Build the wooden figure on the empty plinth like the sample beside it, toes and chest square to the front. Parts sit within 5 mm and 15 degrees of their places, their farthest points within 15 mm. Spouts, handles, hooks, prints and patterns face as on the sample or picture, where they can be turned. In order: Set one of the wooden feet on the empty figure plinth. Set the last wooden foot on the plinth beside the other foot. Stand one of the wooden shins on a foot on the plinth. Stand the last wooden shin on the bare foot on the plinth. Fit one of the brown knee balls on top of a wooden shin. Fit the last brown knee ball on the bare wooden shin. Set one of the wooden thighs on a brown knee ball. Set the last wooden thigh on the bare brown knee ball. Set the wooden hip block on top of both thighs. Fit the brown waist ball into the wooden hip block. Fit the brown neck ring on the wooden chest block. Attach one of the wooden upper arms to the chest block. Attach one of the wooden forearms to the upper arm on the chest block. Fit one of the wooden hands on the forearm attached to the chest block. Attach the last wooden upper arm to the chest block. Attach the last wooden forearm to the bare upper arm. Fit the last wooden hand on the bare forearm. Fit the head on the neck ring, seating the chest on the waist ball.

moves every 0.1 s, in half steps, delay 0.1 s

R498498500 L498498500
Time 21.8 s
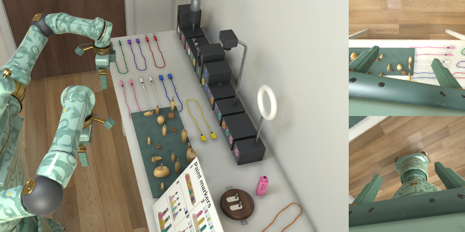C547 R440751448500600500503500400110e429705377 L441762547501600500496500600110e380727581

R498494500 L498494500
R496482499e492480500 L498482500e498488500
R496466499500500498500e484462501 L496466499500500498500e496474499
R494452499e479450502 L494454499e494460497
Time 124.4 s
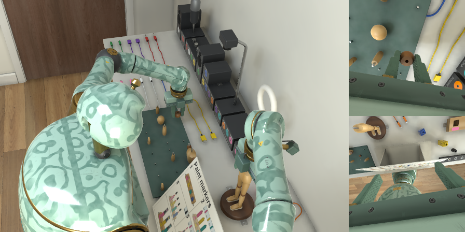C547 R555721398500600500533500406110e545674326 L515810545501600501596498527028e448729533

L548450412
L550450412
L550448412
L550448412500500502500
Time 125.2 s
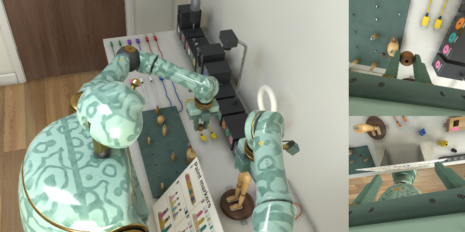C547 R555721398500600500533500406110e545674327 L537789507501600501596499527028e469724529

L550448414
L550448414
L548450414
L548450412
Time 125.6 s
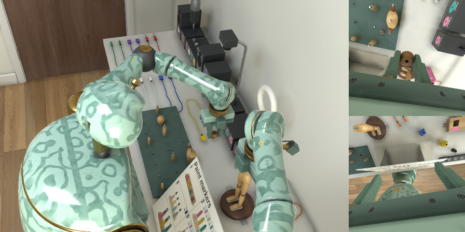C547 R555721398500600500533500406110e545674326 L548778488501600501596499527028e484717521

L550448412
L550448414
L548450414500500498500
L547450416
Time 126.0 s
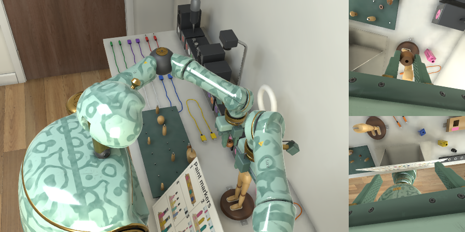C547 R555721398500600500533500406110e545674326 L558767469501600501596499527028e498710509

L547452417
L544458423
L534474439
L522492460
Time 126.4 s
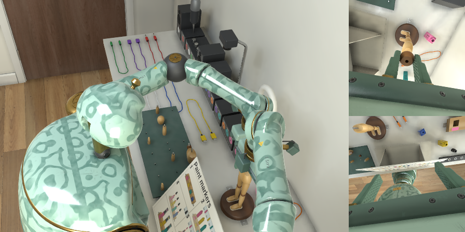C547 R555721397500600500533500406110e545674326 L568758453501600501596499527028e508705494

L510510480
L504520493
L500514498
hold
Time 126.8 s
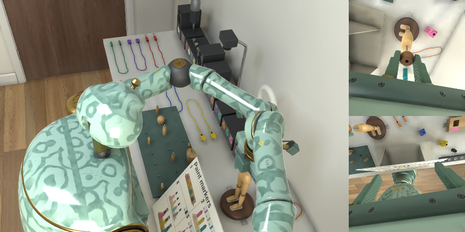C547 R555721398500600500533500406110e545674326 L569761450501600501596499527028e510707492

hold
hold
L500510500
L500520500
L500526498
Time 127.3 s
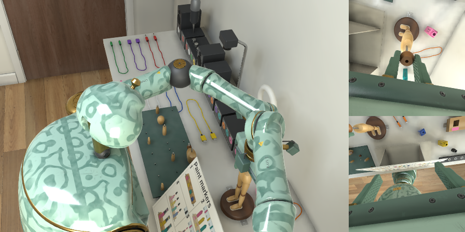C547 R555721398500600500533500406110e545674326 L569763450501600501596499527028e510708492

L498524500
L498522500
L498522500
L500528500
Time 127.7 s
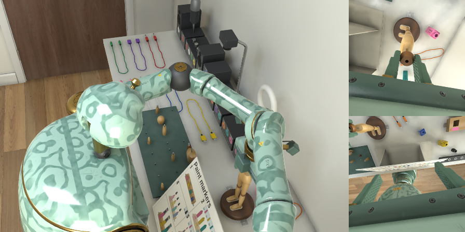C547 R555721398500600500533500406110e545674326 L570768450501600501596499527028e510711492

L500534500
L498528500
L498520500
L498510500
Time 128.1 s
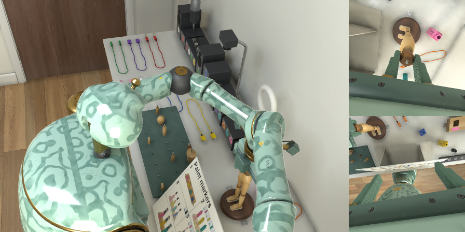C547 R555721398500600500533500406110e545674326 L570774450501600501596499527028e511715492

hold
hold
hold
L500500500500500500511
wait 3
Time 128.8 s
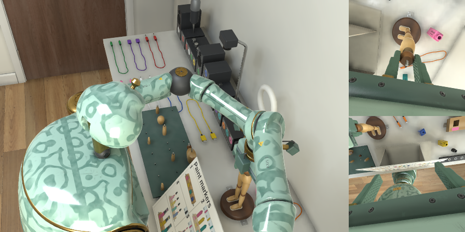C547 R555721398500600500533500406110e545674326 L570775450501600501596498527028e511715492

hold
hold
L498494500
L498482500
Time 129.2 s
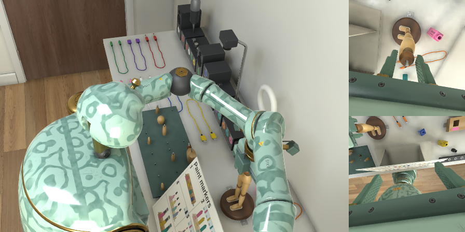C547 R555721398500600500533500406110e545674326 L570775450501600501596498527039e511715492

L496468501
L491454506
L474456517
L455474534
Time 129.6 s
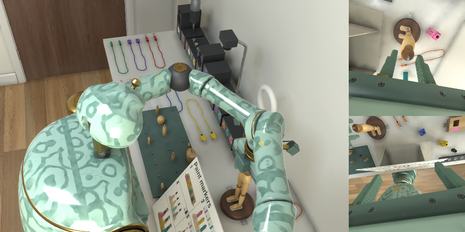C547 R555721397500600500533500406110e545674326 L567767452502600501596498527039e509710495

L438500545500500502500
L427526551
L422542554500500502487
L420548556
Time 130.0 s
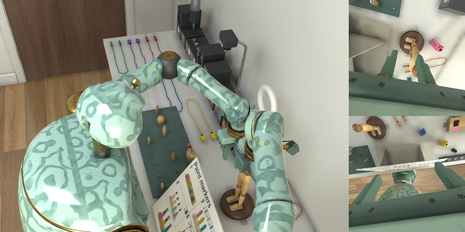C547 R555721398500600500533500406110e545674326 L553771462502600501596498527025e498712510

L420550556
L420554554
L425560550
L432568546
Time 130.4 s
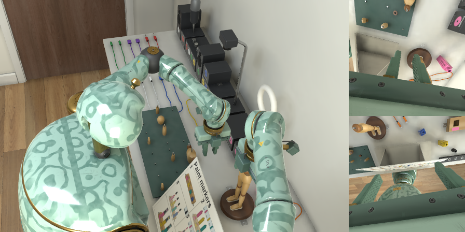C547 R555721398500600500533500406110e545674326 L536783474501600501596498527026e483719522

L439576543
L446582538
L455582532
L465576524
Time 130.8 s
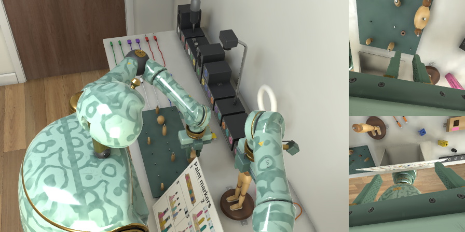C547 R555721398500600500533500406110e545674326 L524800482501600501596499527026e471728527

L477562516500500500500
L489542506
L498522502
hold
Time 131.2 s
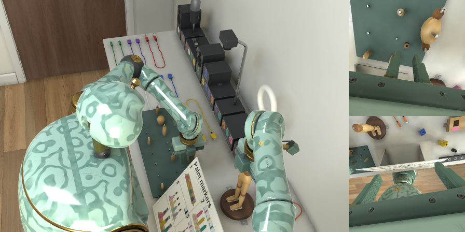C547 R555721398500600500533500406110e545674326 L521810484501600501596499527026e468733528

hold
hold
L500510500e504498499
L500522498
L500540498
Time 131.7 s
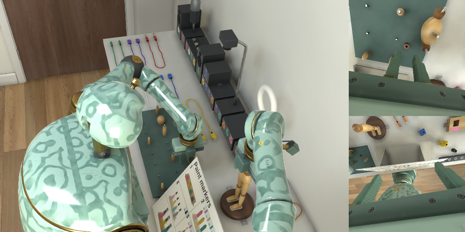C547 R555720398500600500533500406110e545674326 L521812484501600501596499527026e469733527

L498554498
L498558498
L498552498
L498538498
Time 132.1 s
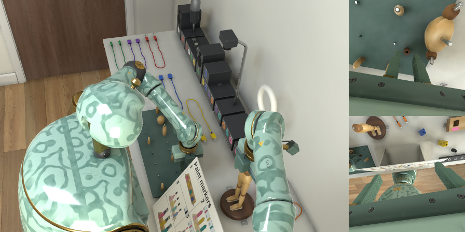C547 R555721398500600500533500406110e545674326 L521823484500600501596499527026e471740525

L500524498
L500512500
hold
hold
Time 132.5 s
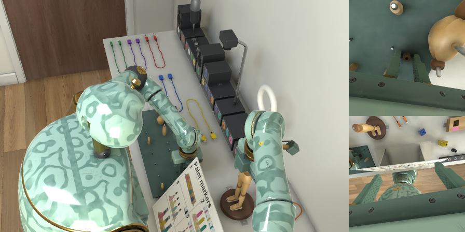C547 R555721398500600500533500406110e545674326 L522828484501600501596499527026e471742524

L498498500500500500475
hold
hold
hold
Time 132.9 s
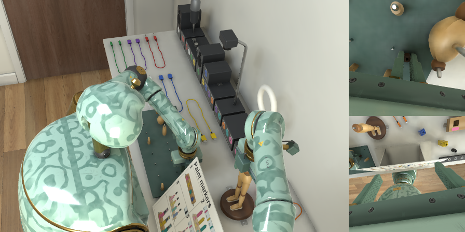C547 R555721398500600500533500406110e545674326 L521828484501600501596499527013e471741524

L500498498
L500490500
L500478500
L500460500
L500444500
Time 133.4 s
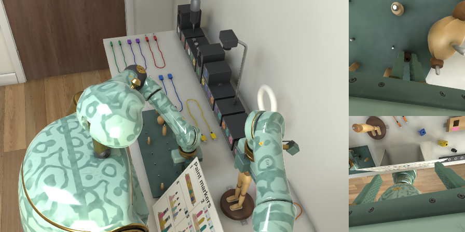C547 R555721398500600500533500406110e545674326 L521825484501600501596499527013e470739525

L501432506
L504428513
L510432533
L517440550
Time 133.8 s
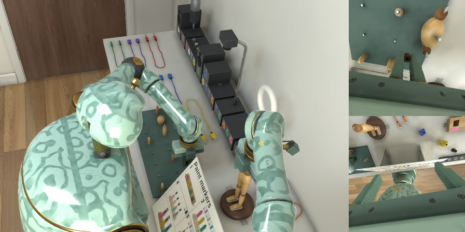C547 R555721398500600500533500406110e545674326 L522810486501600501596499527013e467731528

L520448555
L519458551
L515480540
L511500529
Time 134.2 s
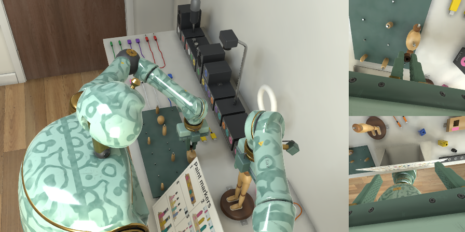C547 R555721398500600500533500406110e545674326 L526800497501600500596499527013e464727530

L505514515
L501518504
hold
L498504498
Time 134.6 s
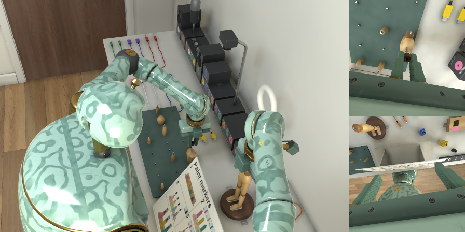C547 R555721398500600500533500406110e545674326 L527803500500600501596499527013e465728530

hold
hold
L500508500
L500518500
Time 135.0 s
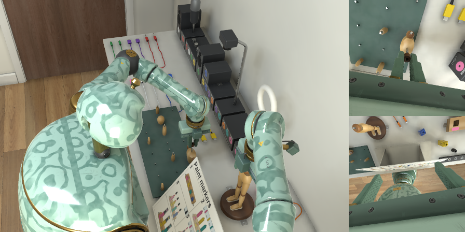C547 R555721398500600500533500406110e545674326 L527804500501600501596499527013e465729530

L498522500
L498520500
L500522500
L500526498
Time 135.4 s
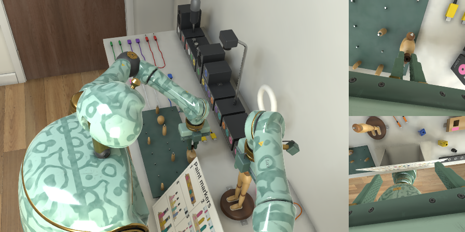C547 R555721398500600500533500406110e545674326 L527808500501600501596499527013e465731529

L498526498
L498520500
L498510500
L500502500
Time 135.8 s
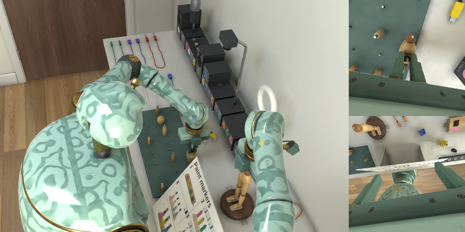C547 R555721398500600500533500406110e545674326 L527813500501600501596499527013e466733528

hold
hold
L498500500500500500510
hold
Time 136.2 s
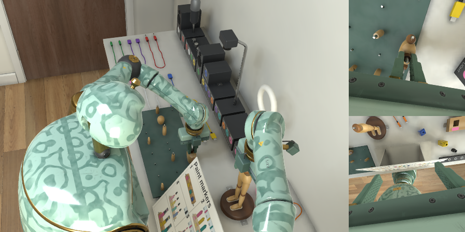C547 R555721398500600500533500406110e545674326 L527813500501600501596499527018e466733528

L500498500
L500488500
L500476500
L497462495498500500500
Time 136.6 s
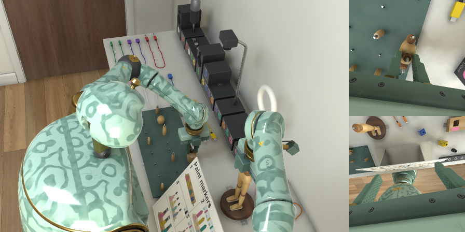C547 R555721398500600500533500406110e545674326 L527812500501600501596499527023e465732529

L493454486496500499505
L485466464490500498500
L473484440482500497500e482492507
L463496419477500493500
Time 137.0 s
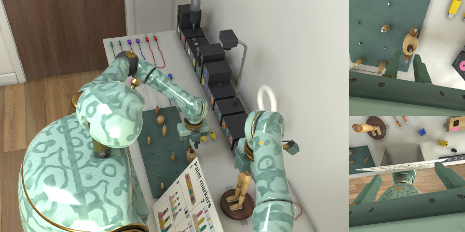C547 R555721398500600500533500406110e545674326 L525805494502600496596499527028e462729530

L459502410473500493500
L465512418477500493500
L474520436482500497500
L487524461488500498500
